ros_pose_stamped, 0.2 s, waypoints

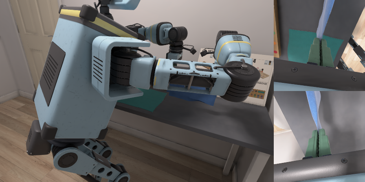R 541 -292 985, 0 0 -100, 88 47 0, 2. L 445 -101 988, 0 -1 -100, -88 -47 0, 2. Base. Camera -195 -695 1314, 50 74 -45, 83 -56 1
right_pose: {position: {x: 0.5411, y: -0.2925, z: 0.9855}, orientation: {x: 0.514, y: 0.858, z: 0.000, w: 0.002}}
right_gripper: {position: 0.0024}
left_pose: {position: {x: 0.4446, y: -0.1011, z: 0.9883}, orientation: {x: 0.858, y: -0.514, z: 0.002, w: 0.002}}
left_gripper: {position: 0.0023}
base: {forward: 0.0000, left: 0.0000, turn_left: 0.000}

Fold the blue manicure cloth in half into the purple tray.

right_pose: {position: {x: 0.5412, y: -0.2926, z: 0.9855}, orientation: {x: 0.514, y: 0.858, z: 0.000, w: 0.002}}
right_gripper: {position: 0.0000}
left_pose: {position: {x: 0.4445, y: -0.1009, z: 0.9883}, orientation: {x: 0.858, y: -0.514, z: 0.001, w: 0.002}}
left_gripper: {position: 0.0000}
base: {forward: -0.0001, left: -0.0001, turn_left: 0.000}
